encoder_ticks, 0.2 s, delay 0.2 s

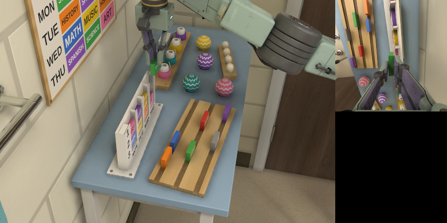R joints -55 116 87 77 65 99 -117, 774 124 203, -1 0 -100, 100 3 -1, 11. Torso joints 563. Base. Camera 393 966 757, 30 -72 -62, -92 -39 1
1427,3365,3034,2919,2789,3177,720,11,563,0,0,2048

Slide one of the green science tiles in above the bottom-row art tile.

1461,3354,3069,2881,2804,3156,653,0,563,0,0,2048
